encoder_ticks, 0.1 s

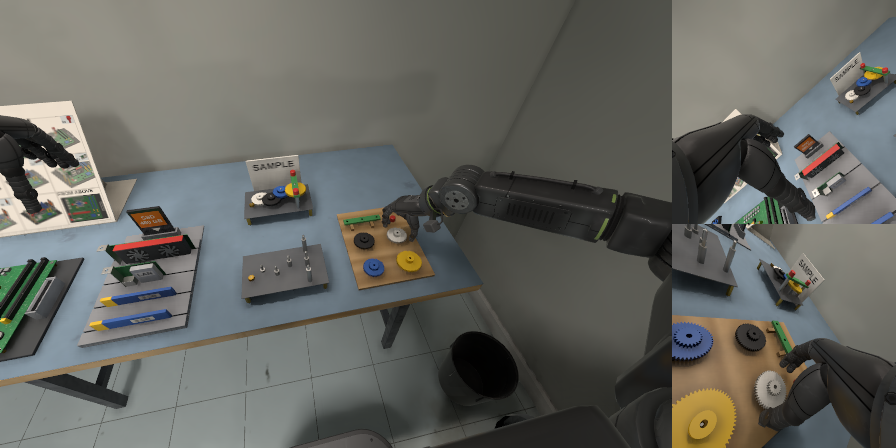R joints 79 67 -96 105 77 -39 8, 527 -258 42, 0 0 -100, 83 56 0, 60, tips 13 3 105, 20 74 106, 5 76 105, -9 34 56, -18 33 50. L joints -18 121 31 113 97 -58 43, 500 305 303, 0 0 -100, -100 0 0, 81, tips 13 10 103, 18 -89 104, 3 -90 105, -11 -90 102, -24 -88 86. Torso joints 714. Base. Head -12 47. Camera 131 -17 534, 66 -14 -73, -21 -98 0
2949,2805,960,3241,2920,1600,2141,60,13,3,105,20,74,106,5,76,105,-9,34,56,-18,33,50,1843,3429,2398,3329,3150,1391,2535,81,13,10,103,18,-89,104,3,-90,105,-11,-90,102,-24,-88,86,714,0,0,2048,1912,2583

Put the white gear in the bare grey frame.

2927,2796,954,3228,2901,1625,2146,54,13,5,105,20,73,106,5,73,105,-8,34,56,-18,33,50,1844,3429,2397,3329,3150,1391,2535,81,13,10,103,18,-89,104,3,-90,105,-11,-90,102,-24,-88,86,714,0,0,2048,1913,2582
